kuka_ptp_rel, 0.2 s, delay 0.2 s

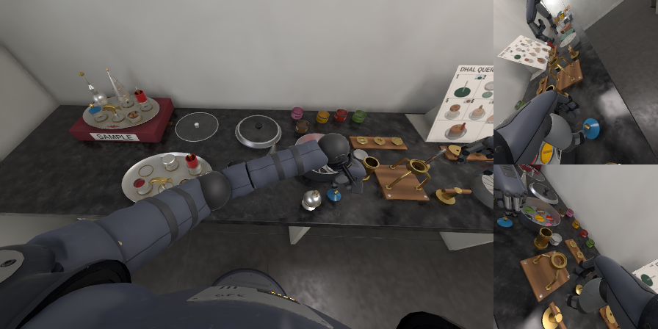R joints 49 75 -39 60 107 -74 -58, 517 -591 174, 0 0 -100, 82 58 0, 26, tips 15 26 125, 24 68 125, 6 67 126, -10 40 66, -21 39 59. L joints 51 -14 -64 71 41 -67 -1, 461 -259 75, 0 -1 -100, -34 94 -1, 30, tips 15 -24 124, 24 -69 125, 6 -69 125, -10 -40 66, -21 -39 59. Torso joints 801. Base. Head 8 54. Camera 123 10 603, 58 8 -81, 14 -99 0

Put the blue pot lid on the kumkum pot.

R: PTP_REL {A1 -0.08, A2 0.11, A3 0.04, A4 0.02, A5 0.13, A6 0.00, A7 -0.07}
L: PTP_REL {A1 1.20, A2 0.82, A3 -4.33, A4 -1.04, A5 1.22, A6 3.66, A7 2.39}
